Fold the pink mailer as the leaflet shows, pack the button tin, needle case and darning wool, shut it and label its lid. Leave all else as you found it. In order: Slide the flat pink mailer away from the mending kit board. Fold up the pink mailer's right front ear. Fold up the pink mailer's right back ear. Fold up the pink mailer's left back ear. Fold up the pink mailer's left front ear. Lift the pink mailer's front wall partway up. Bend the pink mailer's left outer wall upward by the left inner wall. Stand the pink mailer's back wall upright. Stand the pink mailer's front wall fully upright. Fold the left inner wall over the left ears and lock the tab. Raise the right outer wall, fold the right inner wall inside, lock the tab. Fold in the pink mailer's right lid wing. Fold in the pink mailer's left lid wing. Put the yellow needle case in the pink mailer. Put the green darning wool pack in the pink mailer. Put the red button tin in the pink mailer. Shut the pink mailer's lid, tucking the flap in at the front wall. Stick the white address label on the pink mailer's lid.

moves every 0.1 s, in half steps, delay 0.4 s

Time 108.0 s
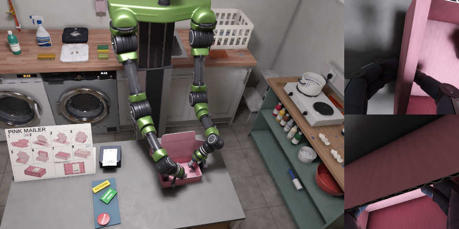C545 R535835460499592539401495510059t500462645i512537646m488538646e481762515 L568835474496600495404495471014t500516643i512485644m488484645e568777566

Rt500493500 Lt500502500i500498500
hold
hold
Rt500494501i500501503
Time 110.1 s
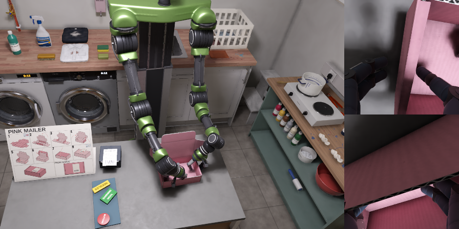C545 R536835460499592539401495510061t500460646i512538647m488538646e481762514 L568830474496600496404495471045t500532645i512470646m488470647e568777565

L487476491502500504500
Rt500498501 L478486491499500507500
L474492490499500507500
Ri500501502 L473496491497500509500
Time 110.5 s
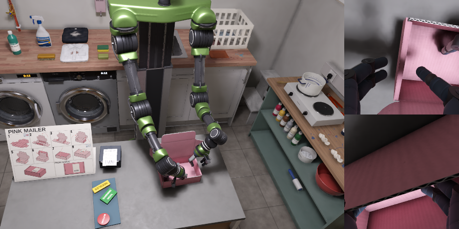C545 R536835460499592539401495510061t500460645i512538646m488538646e481762515 L568819472496600498405496470045t500532645i512470646m488470647e569776561

L473496491499500507500
L476498491499500507500
L481506494
L491518495499500504500
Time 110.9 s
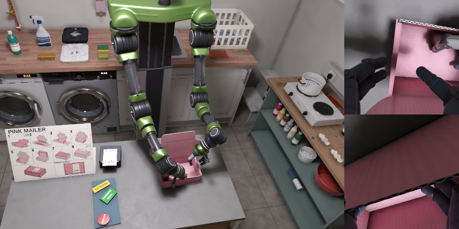C545 R536835460500592539401495510061t500461646i512539646m488538646e481762515 L564817471492600497405492470045t500532645i512470646m488470647e568775561

Rt500498500 L497528497
L500532500
Ri500501503 L500540500
L500546500i500498502m500497501
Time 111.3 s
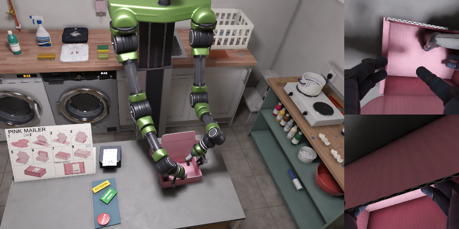C545 R536835460500592539401495510061t500460646i512539646m488538646e481762515 L561818470489599497405488470045t500532645i512470646m488470647e568775560

L499544501i500496503m500495502
L499538501i500493503m500493503
Rt500500501 L499524501i500491505m500491504
Rt500501500 L499506501i500490504m500490504
